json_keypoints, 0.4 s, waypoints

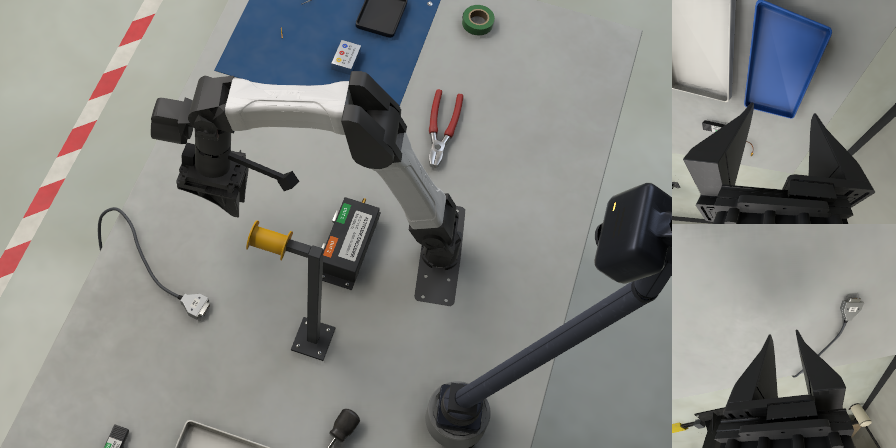R 412 -274 107, 4 15 -99, 7 99 15, 30. L 396 296 111, 1 -2 -100, 8 100 -1, 75. Camera 146 638 1742, 5 -48 -87, -99 -16 3
{"right": {"points": [407.8, -291.9, 225.2, 410.3, -298.6, 102.8, 413.8, -248.9, 110.5]}, "left": {"points": [394.4, 297.8, 231.3, 399.5, 343.2, 110.6, 391.9, 248.6, 112.0]}}

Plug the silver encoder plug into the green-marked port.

{"right": {"points": [439.7, -230.8, 155.3, 464.6, -194.9, 40.7, 476.1, -153.6, 67.3]}}
